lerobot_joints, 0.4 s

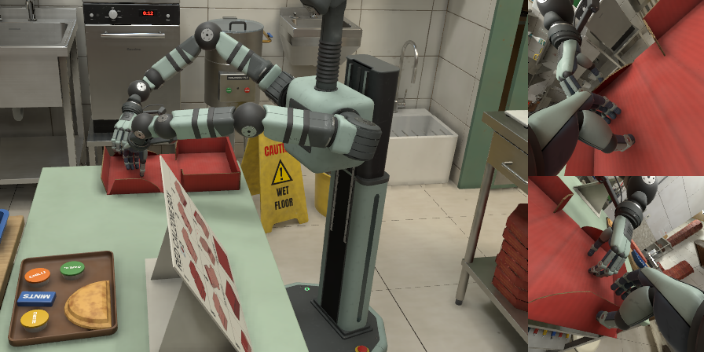R joints 134 34 -5 86 -38 -27 -60, 574 -275 898, 17 20 -96, 60 76 26, 41, tips 13 12 104, 18 66 105, 3 66 105, -10 66 102. L joints 105 -21 29 33 -15 -52 -49, 565 -176 875, 0 0 -100, -7 100 0, 40, tips 12 -14 104, 17 -66 105, 3 -67 105, -11 -66 102. Torso joints 624. Base. Camera 998 1441 1674, -42 -79 -44, -89 45 5
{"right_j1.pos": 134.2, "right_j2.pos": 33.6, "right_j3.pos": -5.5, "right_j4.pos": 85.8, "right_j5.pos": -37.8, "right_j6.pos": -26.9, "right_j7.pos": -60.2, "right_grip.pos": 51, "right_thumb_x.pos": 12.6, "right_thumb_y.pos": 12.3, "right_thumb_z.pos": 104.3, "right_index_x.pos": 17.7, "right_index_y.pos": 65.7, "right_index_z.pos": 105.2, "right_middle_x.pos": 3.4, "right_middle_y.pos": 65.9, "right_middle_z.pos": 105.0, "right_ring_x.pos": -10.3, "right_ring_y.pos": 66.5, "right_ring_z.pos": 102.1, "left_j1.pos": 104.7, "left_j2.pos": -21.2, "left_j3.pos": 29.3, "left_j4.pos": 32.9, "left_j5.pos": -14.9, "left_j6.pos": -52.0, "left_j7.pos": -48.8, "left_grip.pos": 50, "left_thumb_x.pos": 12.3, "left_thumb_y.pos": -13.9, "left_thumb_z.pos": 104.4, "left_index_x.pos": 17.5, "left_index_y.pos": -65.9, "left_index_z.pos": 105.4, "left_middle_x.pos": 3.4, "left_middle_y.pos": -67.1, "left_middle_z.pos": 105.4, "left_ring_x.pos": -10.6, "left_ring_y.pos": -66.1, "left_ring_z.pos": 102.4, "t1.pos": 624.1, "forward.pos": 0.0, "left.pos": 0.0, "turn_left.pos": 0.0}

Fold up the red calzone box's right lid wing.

{"right_j1.pos": 131.1, "right_j2.pos": 32.4, "right_j3.pos": -4.0, "right_j4.pos": 85.4, "right_j5.pos": -37.5, "right_j6.pos": -24.3, "right_j7.pos": -60.6, "right_grip.pos": 39, "right_thumb_x.pos": 14.8, "right_thumb_y.pos": 22.3, "right_thumb_z.pos": 103.3, "right_index_x.pos": 17.6, "right_index_y.pos": 65.2, "right_index_z.pos": 105.7, "right_middle_x.pos": 3.4, "right_middle_y.pos": 66.3, "right_middle_z.pos": 105.1, "right_ring_x.pos": -10.4, "right_ring_y.pos": 67.1, "right_ring_z.pos": 102.0, "left_j1.pos": 102.1, "left_j2.pos": -22.1, "left_j3.pos": 28.8, "left_j4.pos": 30.5, "left_j5.pos": -14.0, "left_j6.pos": -53.3, "left_j7.pos": -49.5, "left_grip.pos": 50, "left_thumb_x.pos": 12.2, "left_thumb_y.pos": -17.2, "left_thumb_z.pos": 104.4, "left_index_x.pos": 18.0, "left_index_y.pos": -71.9, "left_index_z.pos": 105.2, "left_middle_x.pos": 3.3, "left_middle_y.pos": -68.2, "left_middle_z.pos": 106.8, "left_ring_x.pos": -10.5, "left_ring_y.pos": -66.3, "left_ring_z.pos": 102.4, "t1.pos": 623.0, "forward.pos": 0.0, "left.pos": 0.1, "turn_left.pos": 0.0}
